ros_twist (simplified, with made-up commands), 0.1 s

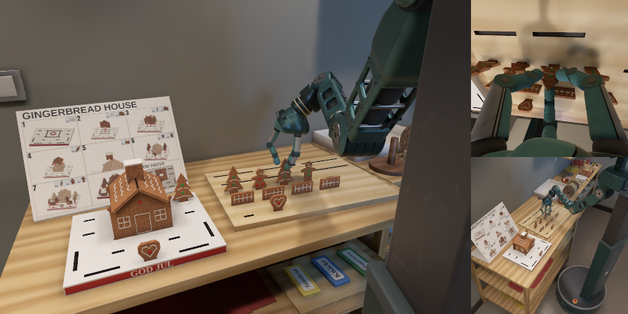R 557 100 90, -5 16 -99, -22 -96 -15, 25, tips 0 -21 153, 18 10 153, -18 10 153. Base. Camera -325 243 448, 93 0 -36, -1 -100 -2

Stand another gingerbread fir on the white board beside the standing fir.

twist: {linear: {x: -0.002, y: -0.008, z: -0.084}, angular: {x: 0.00, y: 0.00, z: 0.00}}
gripper: {position: 0.015}
thumb: {thumb_x: 0.000, thumb_y: 0.015, thumb_z: 0.000}
index: {index_x: -0.014, index_y: -0.008, index_z: 0.001}
middle: {middle_x: 0.012, middle_y: -0.007, middle_z: 0.001}
cmd_vel: {linear: {x: 0.000, y: 0.000}, angular: {z: 0.00}}
